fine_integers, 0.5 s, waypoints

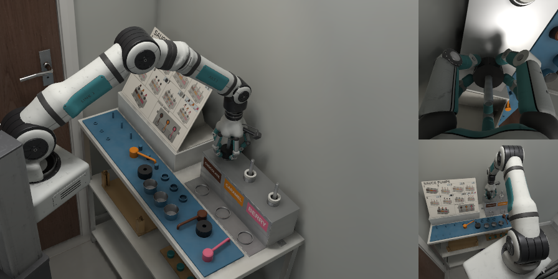R 648 -275 158, 0 0 -100, -58 81 0, 52, tips 0 -33 147, 32 -11 147, 20 28 147, -20 27 147, -33 -10 146. Base. Camera -564 -906 1330, 66 39 -64, 57 -82 9
64791,-27465,15775,-9608,29885,-1,5170,0,-3349,14665,3224,-1063,14679,2036,2783,14679,-2004,2694,14709,-3335,-1049,14632,0,0,0

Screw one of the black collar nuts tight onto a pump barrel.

64764,-27419,15715,-2854,31283,18,3235,0,-2324,14352,1859,-547,14219,1193,1659,14211,-1137,1508,14165,-2129,-738,14240,-4,19,0
